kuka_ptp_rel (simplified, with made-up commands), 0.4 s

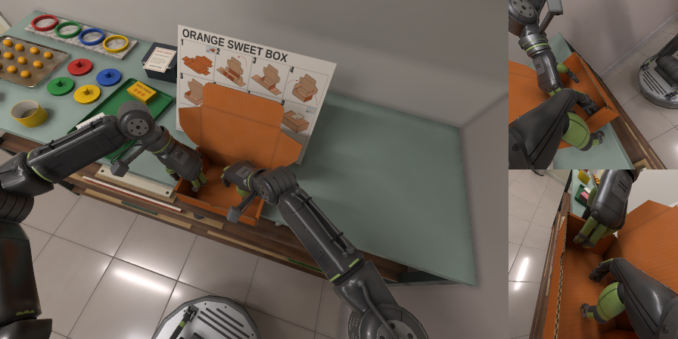R joints 96 0 -99 64 106 -48 -13, 523 159 877, 0 1 -100, 30 95 1, 52, tips 15 14 124, 24 79 125, 6 82 125, -10 41 65, -21 40 59. L joints 87 62 -79 91 112 -80 -52, 465 288 901, -3 12 -99, -16 98 12, 40, tips 15 -20 125, 24 -75 126, 7 -75 126, -10 -40 65, -21 -39 59. Torso joints 312. Base. Camera 299 23 1510, 43 18 -89, 49 -87 6

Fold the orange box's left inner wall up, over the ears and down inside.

R: PTP_REL {A1 0.39, A2 -0.02, A3 0.08, A4 0.00, A5 0.28, A6 -0.26, A7 0.03}
R: GRIP(55.3)
L: PTP_REL {A1 4.05, A2 -1.72, A3 -4.32, A4 0.52, A5 -2.16, A6 -1.12, A7 2.68}
L: GRIP(40.5)
SET_torso({t1 -3.6})
